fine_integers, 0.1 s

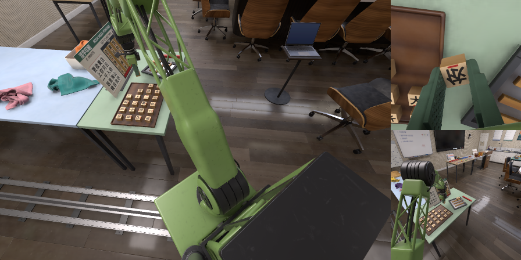R 923 -33 68, 0 0 -100, 95 -32 0, 27. Base. Camera -1 154 669, 47 -33 -82, -57 -82 0
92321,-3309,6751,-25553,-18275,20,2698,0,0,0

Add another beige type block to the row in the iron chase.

94727,-6327,7051,-23953,-20329,20,2101,6,-1,0
